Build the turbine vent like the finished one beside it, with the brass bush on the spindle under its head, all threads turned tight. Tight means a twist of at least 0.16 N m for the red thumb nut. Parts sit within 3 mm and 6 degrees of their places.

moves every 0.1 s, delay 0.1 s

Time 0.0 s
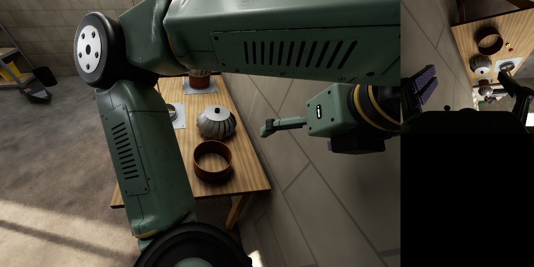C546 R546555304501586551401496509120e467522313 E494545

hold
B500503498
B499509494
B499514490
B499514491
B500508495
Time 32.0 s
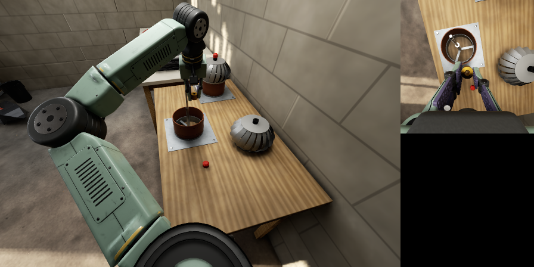C545 R491577387501597526600498504022e434552308 E494545

R480489539501504500500
R485494529501503500500
R491499518501502501500
R496501509
R499500503
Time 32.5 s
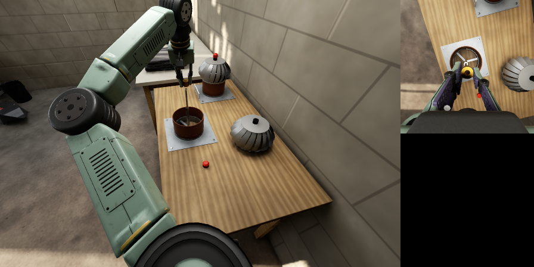C545 R483574402503596526600498498022e440551314 E494545

hold
hold
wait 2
R501500500
hold
hold
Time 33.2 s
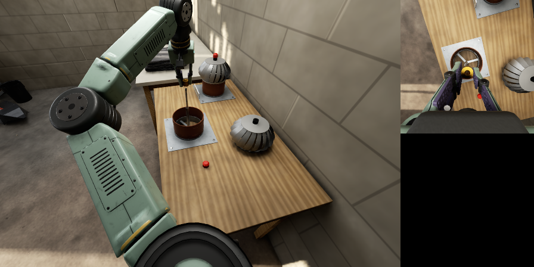C545 R484574402502596527600498498022e441550314 E494545

hold
R499505500
R499511500
R499515501500500499500
R500518500e494514500
R500526500
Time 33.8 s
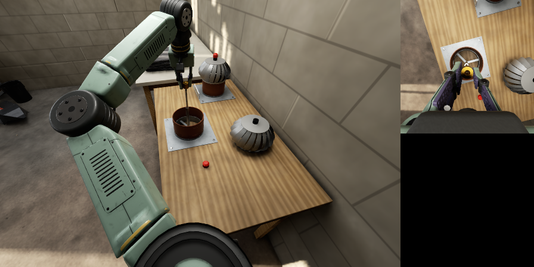C545 R483577402502596527600498498022e439552314 E494545

R500535500
R500540500
R500540500
R500534500
R500525500
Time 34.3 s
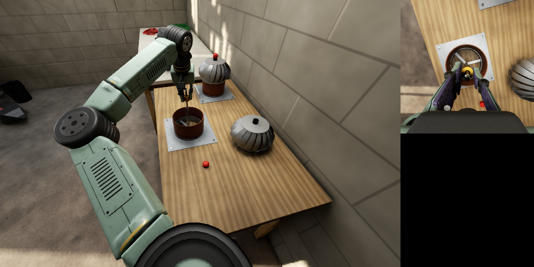C545 R483594402503596527600497498022e435562313 E494545

R500516499
R500511500
R500505500
hold
hold
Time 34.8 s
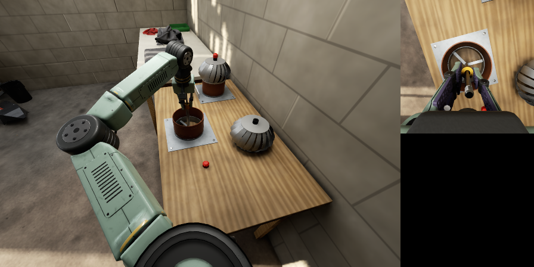C545 R483603402503596527600497498022e434567313 E494545

R500500500500500500521
hold
hold
hold
hold
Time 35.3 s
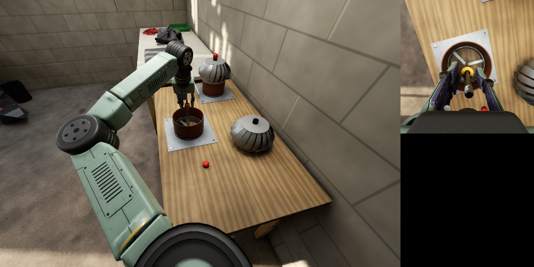C545 R483603402503596527600497498040e434567313 E494545

hold
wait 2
R500496490
R501491480500501500500
R508481468501502500500
R518474463501503500500
